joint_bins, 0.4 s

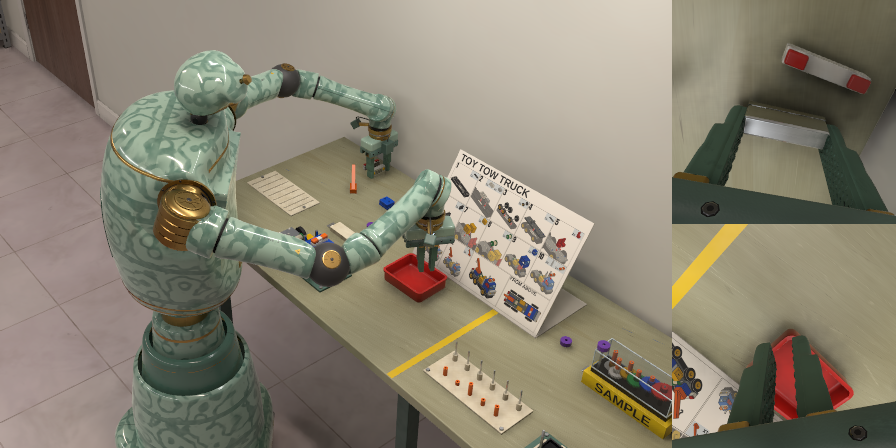R joints 79 8 -53 64 108 -139 -5, 602 -96 151, 0 -1 -100, -98 -18 0, 14. L joints 79 64 -88 66 113 -84 -21, 506 529 18, 0 0 -100, 74 68 0, 55. Torso joints 280. Base. Camera 430 -1685 1410, -2 81 -58, 100 2 0

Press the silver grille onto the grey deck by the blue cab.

128 128 128 128 128 128 128 33 132 131 129 132 130 122 131 104 128 128 128 128
